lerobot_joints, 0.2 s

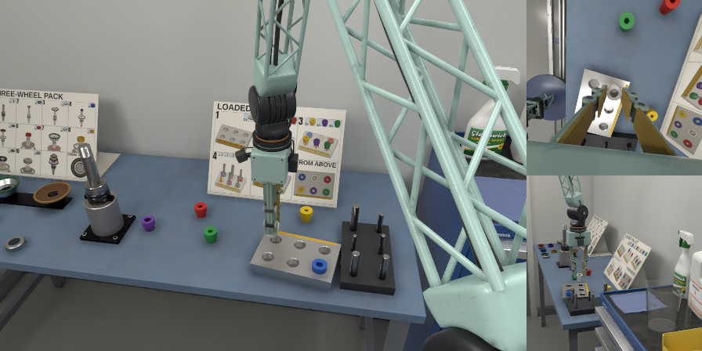R joints 62 46 117 0 16 -62, 352 -602 104, 1 -2 -100, 0 -100 2, 36. Torso joints 232. Base. Camera 216 220 816, 16 -81 -56, -98 -17 -2
{"j1.pos": 61.8, "j2.pos": 46.0, "j3.pos": 117.3, "j4.pos": -0.2, "j5.pos": 15.7, "j6.pos": -61.8, "grip.pos": 21, "t1.pos": 232.3, "forward.pos": 0.0, "left.pos": 0.0, "turn_left.pos": 0.0}

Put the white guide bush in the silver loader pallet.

{"j1.pos": 63.0, "j2.pos": 44.7, "j3.pos": 123.1, "j4.pos": -1.1, "j5.pos": 12.6, "j6.pos": -62.0, "grip.pos": 15, "t1.pos": 232.3, "forward.pos": -0.1, "left.pos": 0.0, "turn_left.pos": 0.0}
